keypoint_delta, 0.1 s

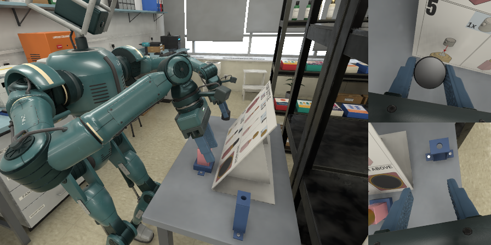R 59 286 403, 39 91 -10, -25 0 -97, 50. L 188 392 844, 41 90 -13, -29 0 -96, 40. Base. Camera 499, -1 46 89, 100 3 0

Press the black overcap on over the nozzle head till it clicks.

R500500500 L477480465493500500498500478 B500500500
